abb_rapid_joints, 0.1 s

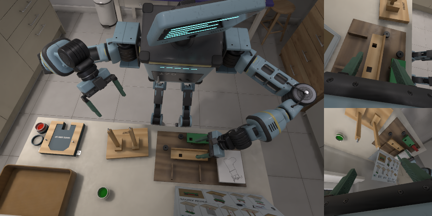R joints 115 70 -43 127 -68 91 -171, 397 -255 387, 34 44 -83, -80 60 -1, 110. L joints 113 55 -101 114 -68 42 -45, 459 121 117, 2 -70 -72, -100 -2 -1, 70. Torso joints 389. Base. Camera 750 -47 973, -51 -2 -86, -7 100 1
T_ROB_R: MoveAbsJ [115.0,70.4,-43.3,126.9,-68.1,91.1,-170.6], vmax, fine, tool0;
T_ROB_R: g_MoveTo 110.0;
T_ROB_L: MoveAbsJ [113.3,55.5,-100.6,114.1,-68.4,41.5,-45.5], vmax, fine, tool0;
T_ROB_L: g_MoveTo 69.9;
Set_torso [388.9];
Set_base [0.0,0.0,0.0];

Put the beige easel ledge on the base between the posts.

T_ROB_R: MoveAbsJ [115.2,70.4,-43.2,126.7,-68.0,91.3,-170.6], vmax, fine, tool0;
T_ROB_L: MoveAbsJ [114.2,59.3,-100.6,112.1,-65.2,46.7,-52.0], vmax, fine, tool0;
Set_torso [388.1];
Set_base [-0.1,0.2,0.0];
